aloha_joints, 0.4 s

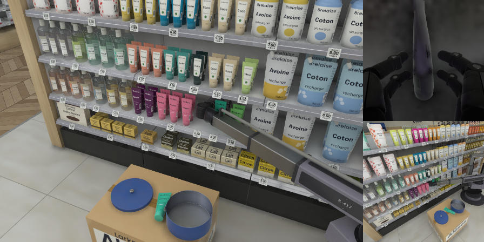R joints 72 215 215 97 76 -2, 129 -994 526, -84 -53 -12, -53 85 0, 46, tips 18 -31 147, 18 31 147, -18 31 147, -18 -31 147. Torso joints 227. Camera 916 318 1353, -30 -78 -55, -93 36 0
[1.251, 0.215, 0.215, 1.698, 1.333, -0.028, 0.36, 0.018, -0.031, 0.147, 0.018, 0.031, 0.147, -0.018, 0.031, 0.147, -0.018, -0.031, 0.147, 0.227]

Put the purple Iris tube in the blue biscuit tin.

[1.249, 0.215, 0.215, 1.697, 1.334, -0.028, 0.36, 0.018, -0.031, 0.147, 0.018, 0.031, 0.147, -0.018, 0.031, 0.147, -0.018, -0.031, 0.147, 0.227]
